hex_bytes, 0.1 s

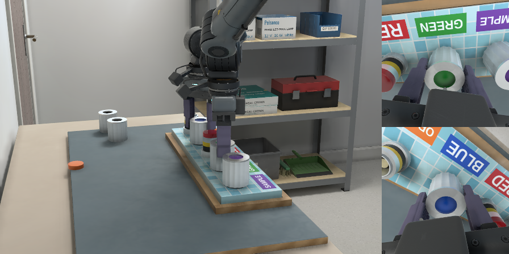R 21 378 1288, 0 100 1, 84 0 -54, 54. L 69 379 1103, 1 100 0, -4 0 -100, 54. Base. Camera 474, 0 29 96, 100 1 0

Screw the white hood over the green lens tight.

8057FD8017FF7FF8E57E18008008008008058177E8800800800
